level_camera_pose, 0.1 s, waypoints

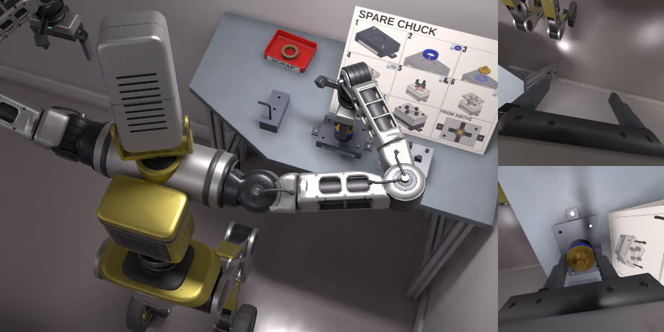R 220 1340 832, 0 100 0, 34 0 94, 49. L -476 1174 961, 0 100 0, -95 0 31, 110. Base. Camera 1408, -2 88 47, 100 2 0
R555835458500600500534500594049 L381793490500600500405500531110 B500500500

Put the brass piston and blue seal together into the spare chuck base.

R555839458500600500533500594039
